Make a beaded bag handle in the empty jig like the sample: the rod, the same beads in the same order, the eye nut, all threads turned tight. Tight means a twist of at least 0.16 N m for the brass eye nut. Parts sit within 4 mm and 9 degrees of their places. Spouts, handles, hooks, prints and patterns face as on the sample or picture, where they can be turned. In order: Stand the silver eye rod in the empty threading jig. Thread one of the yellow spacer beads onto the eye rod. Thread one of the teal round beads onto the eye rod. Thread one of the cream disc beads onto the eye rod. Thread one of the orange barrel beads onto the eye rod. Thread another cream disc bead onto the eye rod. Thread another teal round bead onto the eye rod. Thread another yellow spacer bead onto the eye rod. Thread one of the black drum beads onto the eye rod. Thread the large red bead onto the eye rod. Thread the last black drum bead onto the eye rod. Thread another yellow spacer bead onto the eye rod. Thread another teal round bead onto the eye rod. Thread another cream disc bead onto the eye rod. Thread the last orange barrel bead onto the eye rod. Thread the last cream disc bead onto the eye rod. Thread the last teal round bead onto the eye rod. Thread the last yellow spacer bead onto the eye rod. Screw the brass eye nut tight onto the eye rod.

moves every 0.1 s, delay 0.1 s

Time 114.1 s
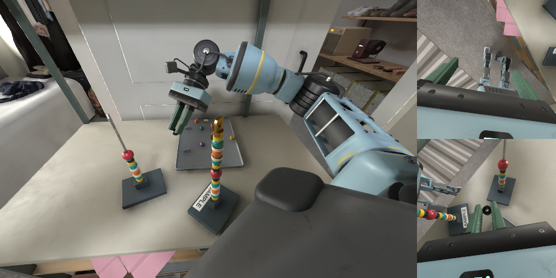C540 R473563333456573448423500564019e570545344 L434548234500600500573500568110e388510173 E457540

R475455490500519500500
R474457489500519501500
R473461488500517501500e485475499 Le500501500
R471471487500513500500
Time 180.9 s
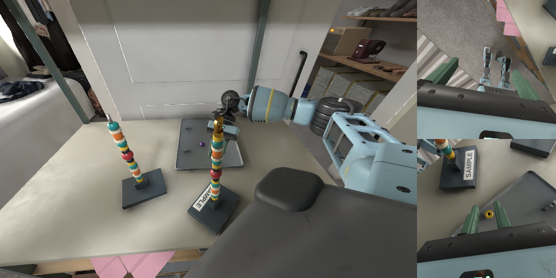C540 R504605345471573438409500542031e586557339 L434548234500600500573500568110e388510173 E457540

R501515501
R501516502
R501513501
R500509500
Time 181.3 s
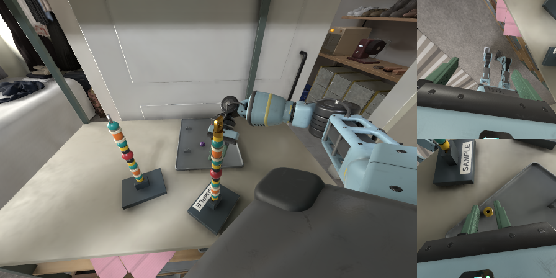C540 R505612346471573438409500542031e586559338 L434548234500600500573500568110e388510173 E457540

R500505500
hold
hold
R500500500500500499484
hold
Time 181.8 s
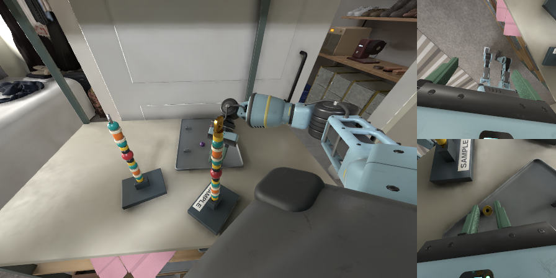C540 R505613346471573438409500542031e586560338 L434548234500600500573500568110e388510174 E457540

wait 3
R500500500500500500495
hold
hold
R500493500
R500484500
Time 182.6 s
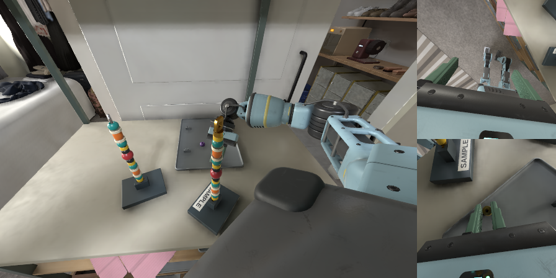C540 R505613346472573438409501542019e585560339 L434548234500600500573500568110e388510174 E457540

R498472499
R494463497500502501500
R486458494500505500500e501487501
R479457491500508500500e499485502
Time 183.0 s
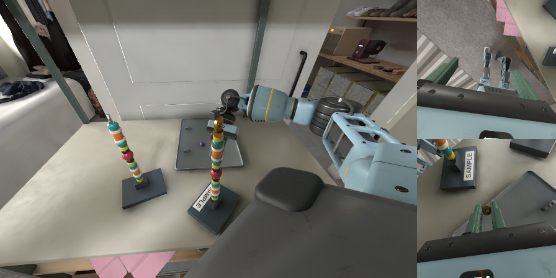C540 R504602345471573439410500543019e587557339 L434548234500600500573500568110e388510173 E457540

R473458489500510500500
R471460488499512500500
R469459488499513501500
R469460488500512501500
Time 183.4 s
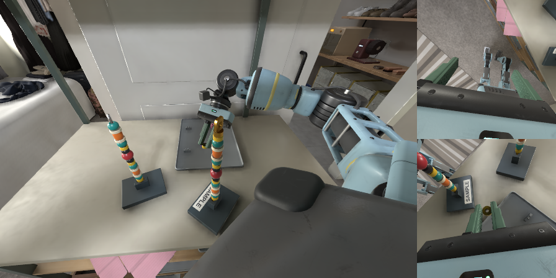C540 R493584341463574444417501556019e585551340 L434548234500600500573500568110e388510174 E457540

R470460487500512500500
R470460487500512500500
R469460488500513500500
R469460488500513501500e480483505
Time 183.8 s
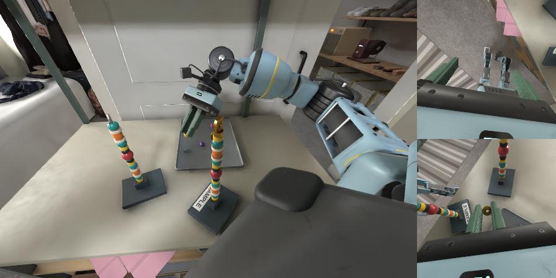C540 R480567335453574451428500570019e579547342 L434548234500600500573500568110e388510174 E457540

R470460488500512501500e480480504
R471460488500512500500e478478503
R469462488500512500500
R467466487500511500500
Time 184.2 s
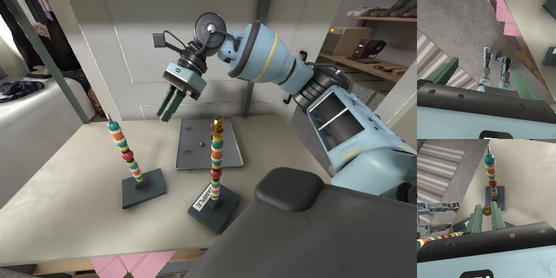C540 R466548329444573462444500583019e567537344 L434548234500600500573500568110e388510174 E457540

R466479487499508500500
R467488486500505501500
R474496489
R482499492
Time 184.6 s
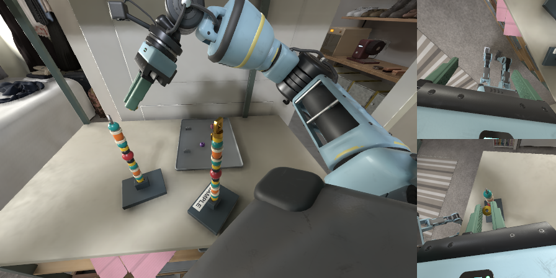C540 R452540323440573468453500588019e555532344 L434549234500600500573500568110e388510174 E457540

R491500497
hold
R500500500
hold
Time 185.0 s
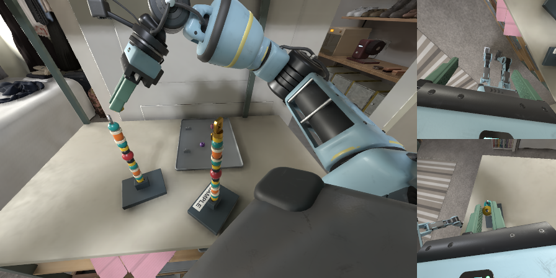C540 R448539322440573468453500589019e552532344 L434549234500600500573500568110e388510174 E457540

hold
R497500498
R493501496
R489501495
R489502496
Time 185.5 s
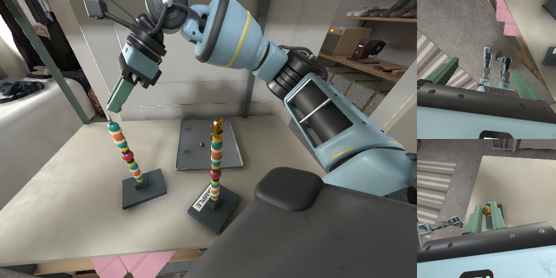C540 R447540321440573468453500588019e551532344 L434549234500600500573500568110e388510174 E457540

R493504497
R497506498
R499507499
R499508499e503500500
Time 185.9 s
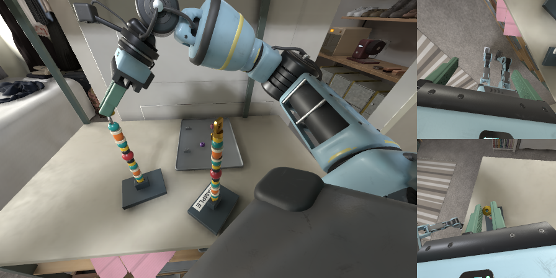C540 R443541319440573468453500588019e548532344 L434549234500600500573500568110e388510174 E457540

R500512499
R500516500
R500520501
R500523501500500496513
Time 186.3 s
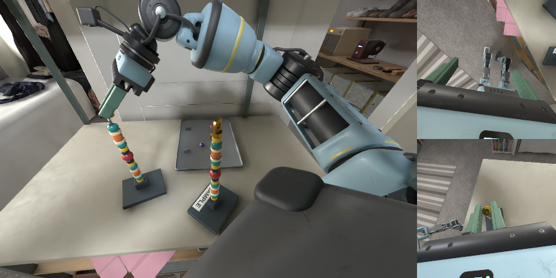C540 R443542319437571468454499589019e549532344 L434549234500600500573500568110e388510174 E457540

R499522501
hold
hold
hold
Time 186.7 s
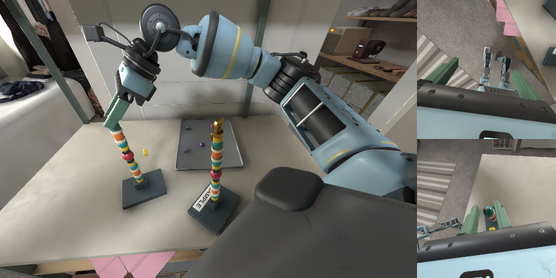C540 R443548319440573468454500589032e550534344 L434549234500600500573500568110e388510173 E457540

hold
R500501501
hold
hold
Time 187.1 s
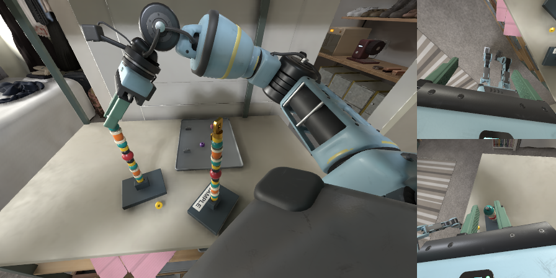C540 R443547319440573468454500589032e549534344 L434549234500600500573500568110e388510174 E457540

hold
hold
hold
R507499504
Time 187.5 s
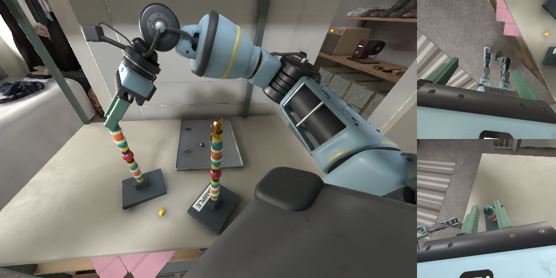C540 R443548319440573468454500589032e549534344 L434549234500600500573500568110e388510174 E457540

R515499508
R525501515501499499500
R533505521502498498500
R535514528504497495500
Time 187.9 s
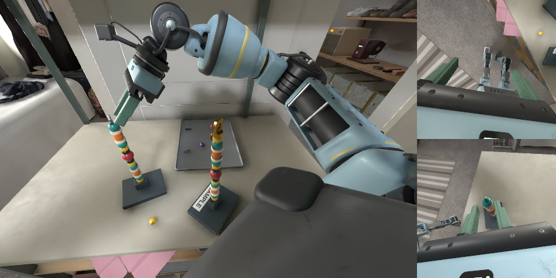C540 R449548323440574468453500588032e555535345 L434549234500600500573500568110e388510174 E457540

R533524533506495491500
R530529535507494490500
R529530536508494489500e512502499
R530530536509494489500
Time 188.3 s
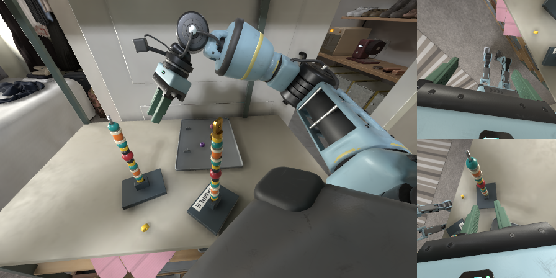C540 R465558338452583472446498584032e565538344 L434549234500600500573500568110e388510174 E457540

R531530536509494489500
R531530537508494489500
R530530537508494489500
R530530537508494489500
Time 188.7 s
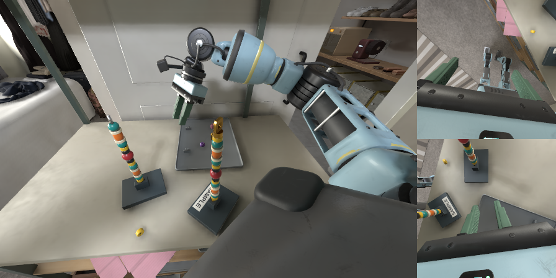C540 R476569352466592478440497580032e567540344 L434548234500600500573500568110e388510174 E457540

R530529537509494490500
R531529537509494490500
R531529537508494489500e502502500
R530529537508494489500
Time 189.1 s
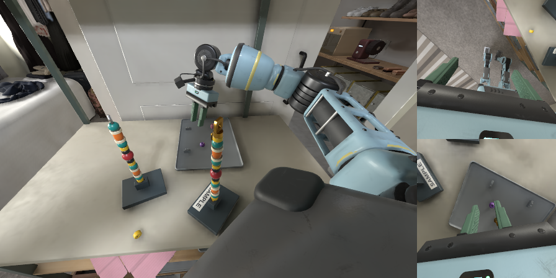C540 R489581368482598488432497573032e569542344 L434548234500600500573500568110e388510174 E457540

R528528535508494490500
R523529528507495492500
R517530520505497494500
R508525511503498497500
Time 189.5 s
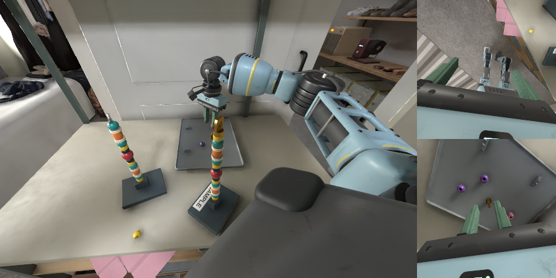C540 R501593382497600497426500567032e570544344 L434548234500600500573500568110e388510173 E457540

R503519504
R500510501
R500503500
hold
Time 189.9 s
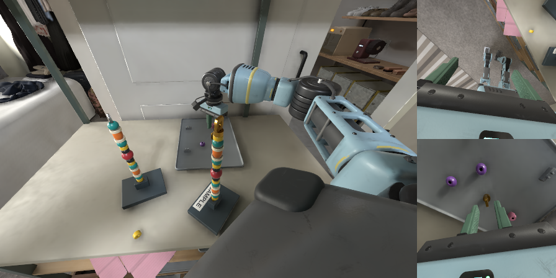C540 R503602385500600500425500566032e570547344 L434548234500600500573500568110e388510173 E457540

hold
L502504505502500502460
L504509512504500504460
L507516521507501506460
L510522529510501508460
